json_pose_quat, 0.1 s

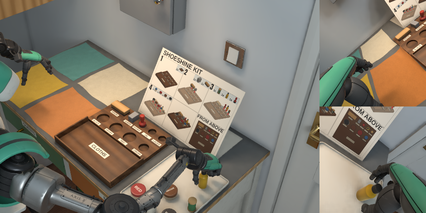R 609 -390 57, 1 1 -100, 100 0 1, 58, tips 15 11 124, 24 83 125, 7 83 126, -10 40 66, -22 39 60. L 379 316 213, 0 0 -100, -100 0 0, 96, tips 15 12 123, 21 -106 124, 4 -106 125, -13 -107 122, -28 -104 102. Base. Camera -139 -981 1172, 51 57 -65, 74 -67 1
{"right": {"position": [0.609, -0.390, 0.057], "rotation": [0.001, 0.706, 0.708, 0.005], "gripper": 0.058, "thumb": [0.015, 0.011, 0.124], "index": [0.024, 0.083, 0.125], "middle": [0.007, 0.083, 0.126], "ring": [-0.010, 0.040, 0.066], "little": [-0.022, 0.039, 0.060]}, "left": {"position": [0.379, 0.316, 0.213], "rotation": [0.000, 0.707, -0.707, 0.000], "gripper": 0.096, "thumb": [0.015, 0.012, 0.123], "index": [0.021, -0.106, 0.124], "middle": [0.004, -0.106, 0.125], "ring": [-0.013, -0.107, 0.122], "little": [-0.028, -0.104, 0.102]}, "base": [0.000, 0.000, 0.000]}

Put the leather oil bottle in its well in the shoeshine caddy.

{"right": {"rotation": [0.002, 0.706, 0.708, 0.005], "gripper": 0.057, "thumb": [0.015, 0.012, 0.124], "middle": [0.007, 0.082, 0.126], "little": [-0.021, 0.039, 0.060]}, "left": {"position": [0.379, 0.316, 0.212]}}
